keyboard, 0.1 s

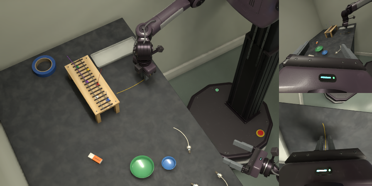R -21 1727 1162, 0 100 0, 64 0 -77, 14. L 303 1539 691, -87 7 49, 47 41 78, 110. Base. Camera 2604, -2 85 53, 100 3 0

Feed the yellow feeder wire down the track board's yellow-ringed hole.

R> f4 w1
